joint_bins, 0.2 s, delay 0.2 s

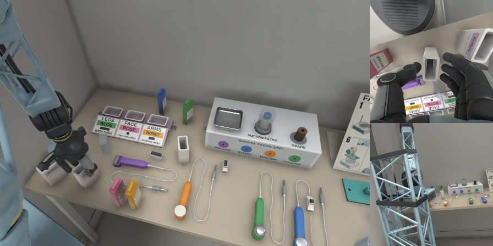R joints -27 24 17 142 -22 15 -26, 351 271 98, 0 2 -100, 1 100 2, 49, tips 0 -37 175, 30 35 178, 0 35 178, -30 35 178. Torso joints 506. Camera 163 -264 831, 56 34 -75, 52 -86 -1

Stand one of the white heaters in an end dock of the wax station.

128 128 128 128 128 128 128 57 128 129 128 128 125 128 128 125 128 128 125 128 128
